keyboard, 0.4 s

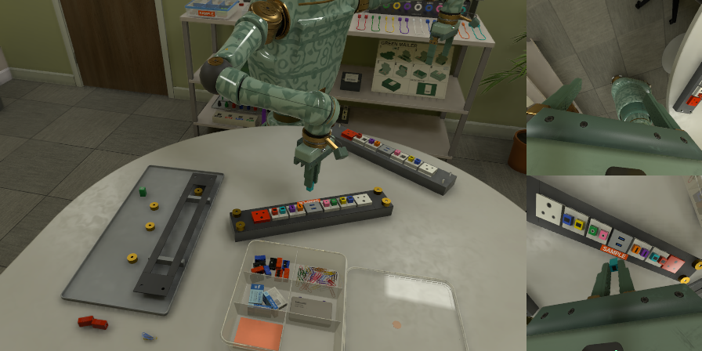R 132 655 841, -1 100 0, -64 -1 -77, 14. L 624 530 1400, 0 100 0, -72 0 -69, 110. Base. Camera 763, 1 61 80, 100 -1 0

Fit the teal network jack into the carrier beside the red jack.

R> d83 r1 w72 e2 x7
